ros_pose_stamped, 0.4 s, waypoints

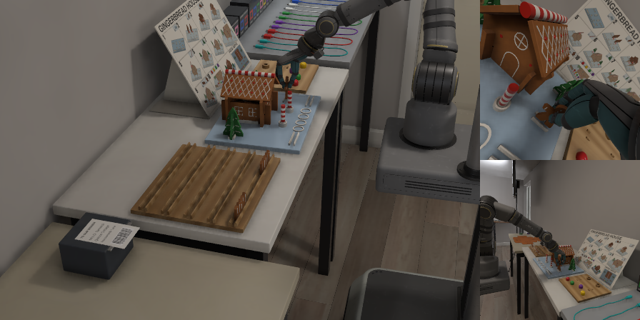R 471 -127 906, 2 4 -100, 100 1 2, 2, tips 13 32 105, 18 46 106, 4 47 105. Base. Camera 104 1679 1734, 24 -83 -51, -96 -26 -2
pose: {position: {x: 0.4715, y: -0.1271, z: 0.9060}, orientation: {x: -0.704, y: -0.710, z: -0.021, w: 0.007}}
gripper: {position: 0.0021}
thumb: {thumb_x: 0.0126, thumb_y: 0.0321, thumb_z: 0.1048}
index: {index_x: 0.0177, index_y: 0.0463, index_z: 0.1059}
middle: {middle_x: 0.0036, middle_y: 0.0473, middle_z: 0.1055}
base: {forward: 0.0000, left: 0.0000, turn_left: 0.000}

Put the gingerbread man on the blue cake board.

pose: {position: {x: 0.4721, y: -0.1269, z: 0.8951}, orientation: {x: -0.704, y: -0.709, z: -0.022, w: 0.007}}
gripper: {position: 0.0000}
thumb: {thumb_x: 0.0129, thumb_y: 0.0401, thumb_z: 0.1020}
index: {index_x: 0.0172, index_y: 0.0406, index_z: 0.1040}
middle: {middle_x: 0.0037, middle_y: 0.0448, middle_z: 0.1045}
